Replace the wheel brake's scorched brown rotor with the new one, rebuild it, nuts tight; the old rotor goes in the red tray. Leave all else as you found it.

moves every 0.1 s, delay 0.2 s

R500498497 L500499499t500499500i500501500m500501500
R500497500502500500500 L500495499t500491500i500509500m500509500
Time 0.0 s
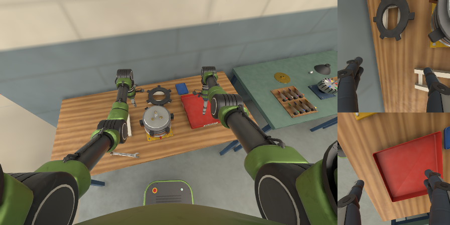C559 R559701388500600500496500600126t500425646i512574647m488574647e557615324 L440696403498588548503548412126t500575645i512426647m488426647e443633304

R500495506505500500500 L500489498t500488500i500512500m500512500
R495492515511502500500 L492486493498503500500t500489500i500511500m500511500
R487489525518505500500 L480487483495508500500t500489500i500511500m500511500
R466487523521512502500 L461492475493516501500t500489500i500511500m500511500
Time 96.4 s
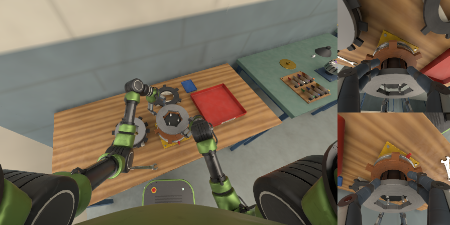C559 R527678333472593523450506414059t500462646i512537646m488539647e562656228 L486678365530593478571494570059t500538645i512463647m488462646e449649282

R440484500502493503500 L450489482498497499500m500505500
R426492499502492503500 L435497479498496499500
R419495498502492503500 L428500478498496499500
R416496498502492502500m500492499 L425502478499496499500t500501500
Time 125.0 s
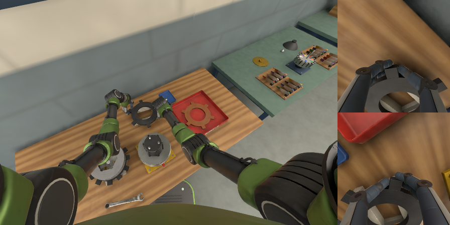C559 R484722378497600497512497401018t500482646i512511647m488524647e530642290 L427722388502600495544503590018t500518646i512490647m488476647e435641293

Rt500515494i500488494m500488497 Lt500482492i500513493m500513496
Rt500524488i500481490m500481494 Lt500480490i500515492m500515495
Rt500525487i500481490m500480493 Lt500479490i500515493m500518494
Rm500478492 Lt500478489i500515493m500521493
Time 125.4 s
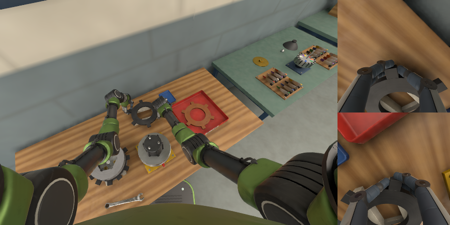C559 R484722378497600497512497401012t500485644i512506646m488522646e530642290 L427722388502600495544503590011t500514644i512494645m488478646e435641293

Ri500486493 Lt500477488m500522492
Ri500487493
Lm500523491
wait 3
R500495499499500501500 L502495499500501500500
R500491500 L502491499499501500500
R500482500i500488494m500477491 L502482499
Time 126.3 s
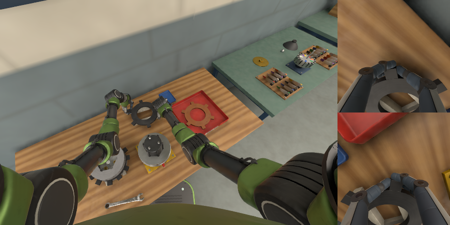C559 R485722378497600496512497401009t500487644i512503645m488522646e530642290 L427722388502600495544504590008t500513644i512497645m488478646e435641293

R500472500 L502473499
R500458499500500500500 L502458499
R500445499 L502445499i500512494
R500432498 L502432499
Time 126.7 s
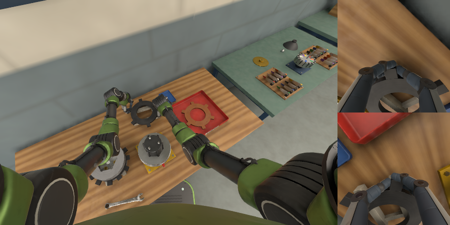C559 R485715378497600495512496401008t500487643i512503645m488522646e531643289 L427716388502600494544504590008t500513644i512497645m488478646e435642291

R501425496 L503425496
R503423484500502500500 L507423488500501500500
R507427469500504500500 L511427476499503500500
R513438450500506500500 L517437461499506500500
